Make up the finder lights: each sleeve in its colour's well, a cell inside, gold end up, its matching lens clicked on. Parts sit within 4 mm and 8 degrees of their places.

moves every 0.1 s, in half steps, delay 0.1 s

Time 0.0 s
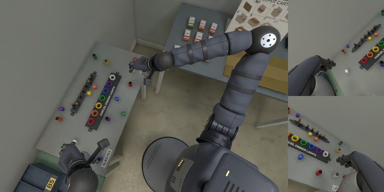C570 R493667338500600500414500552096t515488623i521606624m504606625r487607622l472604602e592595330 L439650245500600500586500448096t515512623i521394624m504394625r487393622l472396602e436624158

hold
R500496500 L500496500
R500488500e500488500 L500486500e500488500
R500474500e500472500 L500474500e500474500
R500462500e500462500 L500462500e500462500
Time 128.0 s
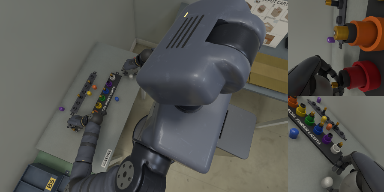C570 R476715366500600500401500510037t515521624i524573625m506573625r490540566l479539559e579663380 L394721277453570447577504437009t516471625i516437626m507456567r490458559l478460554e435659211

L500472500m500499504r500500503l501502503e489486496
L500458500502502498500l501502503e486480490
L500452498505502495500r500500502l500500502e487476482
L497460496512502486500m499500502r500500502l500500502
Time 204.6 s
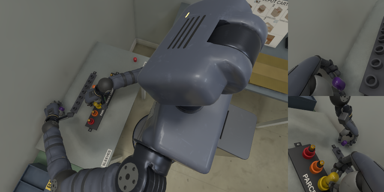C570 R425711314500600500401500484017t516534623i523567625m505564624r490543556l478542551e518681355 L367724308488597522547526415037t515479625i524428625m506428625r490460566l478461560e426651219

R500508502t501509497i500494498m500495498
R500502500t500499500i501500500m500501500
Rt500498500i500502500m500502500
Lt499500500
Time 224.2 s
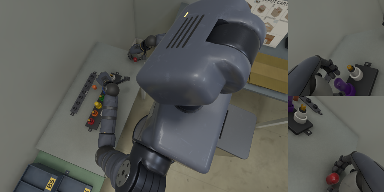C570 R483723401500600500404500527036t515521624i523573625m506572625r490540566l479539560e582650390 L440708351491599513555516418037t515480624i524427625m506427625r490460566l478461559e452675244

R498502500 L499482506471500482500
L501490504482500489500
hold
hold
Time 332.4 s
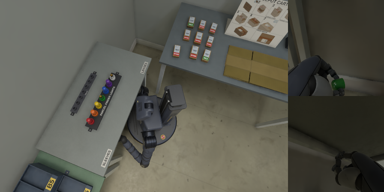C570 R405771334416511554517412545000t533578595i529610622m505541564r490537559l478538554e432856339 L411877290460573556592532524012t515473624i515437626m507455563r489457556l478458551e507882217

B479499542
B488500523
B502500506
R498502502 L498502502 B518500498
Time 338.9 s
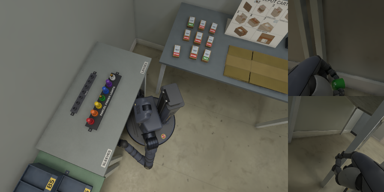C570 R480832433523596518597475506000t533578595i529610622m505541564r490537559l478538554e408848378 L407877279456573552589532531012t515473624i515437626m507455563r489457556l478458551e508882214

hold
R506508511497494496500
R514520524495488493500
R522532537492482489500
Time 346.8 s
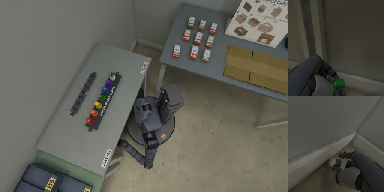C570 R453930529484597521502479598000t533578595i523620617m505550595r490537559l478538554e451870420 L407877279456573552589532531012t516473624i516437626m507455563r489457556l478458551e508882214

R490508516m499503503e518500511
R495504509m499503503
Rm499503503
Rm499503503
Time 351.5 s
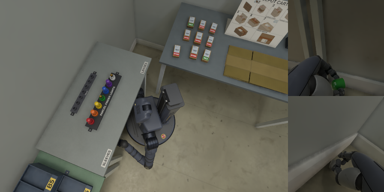C570 R452932531484597521502479598021t533578595i523620617m504607621r490537559l478538554e453870421 L407877279456573552589532531012t516473624i516437626m507455563r489457556l478458551e508882214

Rm500502501
Rm500502500
Rm500502500
Rm500502500
hold
Rm500502500
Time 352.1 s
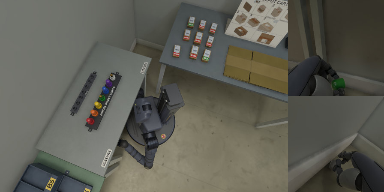C570 R452932531484597521502479598022t533578595i523620617m504610622r490537559l478538554e453870421 L407877279456573552589532531012t516473624i516437626m507455563r489457556l478458551e508882214

hold
Rm500502500
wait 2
Rm500501500
hold
Rm500501500
Rm500501500
hold
Rm500501500
hold
Rm500501500
Rm500501500
Lt500488497
Rm500501500
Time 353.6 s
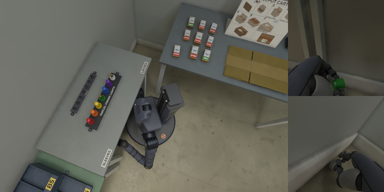C570 R452932531484597521502479598024t533578595i523620617m504615622r490537559l478538554e453870421 L407877279456573552589532531012t516473624i516437626m507455563r489457556l478458551e508882214

hold
Rm500501500
Rm500501500
R500502500
R500506500500500498500m500501500
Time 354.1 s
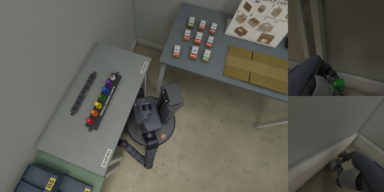C570 R452932531484597521502479598025t533578595i523620617m504616622r490537559l478538554e453870421 L407877279456573552589532531012t515473624i516437626m507455563r489457556l478458551e508882214

R498510500m500501500
R498512500m500501500e512506500
R498514500m500501500e516508500
R498514500500500498500m500501500e516506502
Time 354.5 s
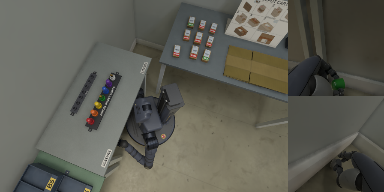C570 R452934531485597521502479598026t533578595i523620617m504617622r490537559l478538554e455871422 L407877279456573552589532531012t515473624i516437626m507455563r489457556l478458551e508882214

R496512501m500501500
R498512502m500501500
R498510502m500501500
R498506500m500501500
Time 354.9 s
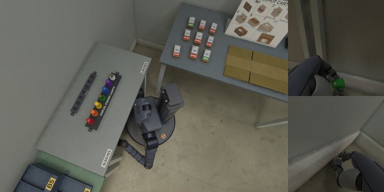C570 R451937532486597520501480598026t533578595i523620617m504619622r490537559l478538554e458871423 L407877279456573552589532531012t515473624i516437626m507455563r489457556l478458551e508882214

R500504500m500501500
Rm500501500
Rm500501500
Rm500501500
Rm500501500 Lt502488497
R501500506505500503500m500501500
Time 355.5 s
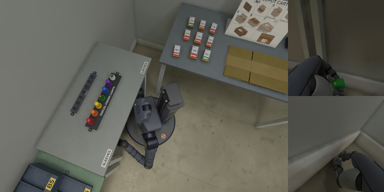C570 R451938532486597520501479598027t533578595i523620617m504621622r490537559l478538554e458871423 L407877279456573552589532531012t515473624i516437626m507455563r489457556l478458551e508882214

R502500512507502505500m500501500
R502502516505502505500m500501500
R503500518m500501500
R502502516m500502500
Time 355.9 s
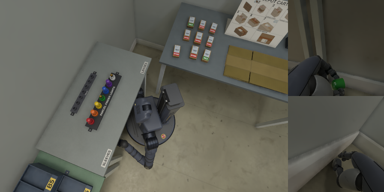C570 R451938534483596524503476597028t533578595i523620617m504622622r490537559l478538554e462870426 L407877279456573552589532531012t515473624i516437626m507455563r489457556l478458551e508882214

R502504512e525490518
R501508506e524496511
R500508502e515500506
R500506498e506504499
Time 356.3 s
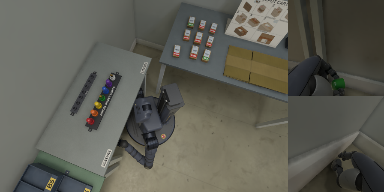C570 R452939536483596524503476597029t533578595i523620617m504624622r490537559l478538554e466868429 L407877279456573552589532531012t515473624i516437626m507455563r489457556l478458551e508882214

R499502494e501508492
R497500490
R494500489
R494502487
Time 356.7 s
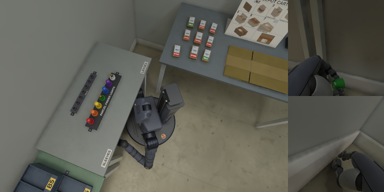C570 R451940535483596524503476597029t533578595i523620617m504624622r490537559l478538554e465870426 L407877279456573552589532531012t515473624i516437626m507455563r489457556l478458551e508882214

R494500485
R493500481
R493500481
R493500481
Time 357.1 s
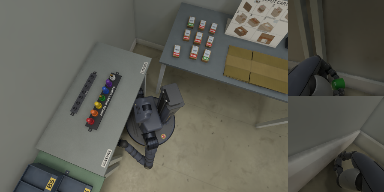C570 R450940531483596524503476597029t533578595i523620617m504624622r490537559l478538554e462874421 L407877279456573552589532531012t515473624i516437626m507455563r489457556l478458551e508882214

R493500481
R493500483
R494500487
R497500492
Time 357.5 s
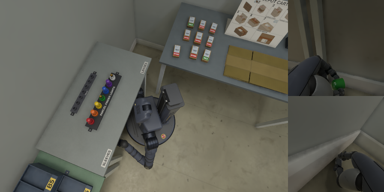C570 R448940527483596524503476597029t533578595i523620617m504624622r490537559l478538554e459877416 L407877279456573552589532531012t515473624i516437626m507455563r489457556l478458551e508882214

hold
R500500500
hold
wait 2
R500494498
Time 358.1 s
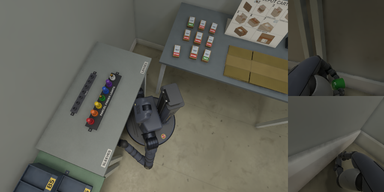C570 R448940527483596524503476597029t533578595i523620617m504624622r490537559l478538554e459877416 L407877279456573552589532531012t515473624i516437626m507455563r489457556l478458551e508882214

R501490496
R503488493
R505486491
R508488489
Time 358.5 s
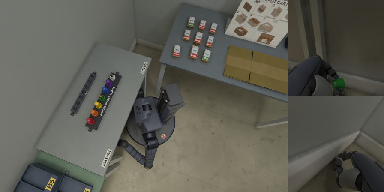C570 R449937525483596524503476597029t533578595i523620617m504624622r490537559l478538554e458878413 L407877279456573552589532531012t515473624i516437626m507455563r489457556l478458551e508882214

R510492488
R507496493
R502498498 Lt503488497
hold
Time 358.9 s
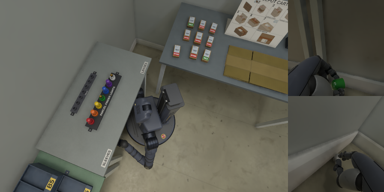C570 R450936524483596524503476597029t533578595i523620617m504624622r490537559l478538554e458880411 L407877279456573552589532531012t516473624i516437626m507455563r489457556l478458551e508882214

hold
Rm500507497
hold
Rm500506497
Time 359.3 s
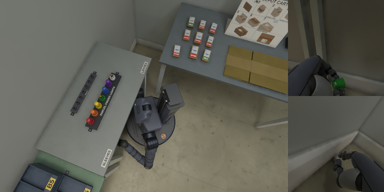C570 R450936524483596524503476597032t533578595i523620617m504629620r490537559l478538554e458880411 L407877279456573552589532531012t517473624i516437626m507455563r489457556l478458551e508882214

Rm500506496
Rm500506496
hold
Lt500488497
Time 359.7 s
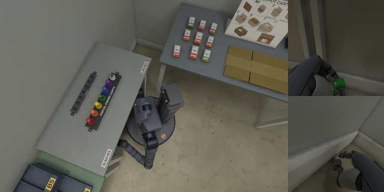C570 R450936524483596524503476597035t533578595i523620617m504636615r490537559l478538554e458880411 L407877279456573552589532531012t517473624i516437626m507455563r489457556l478458551e508882214

Rm500501500
Rm500501500
Rm500501500
Rm500502499
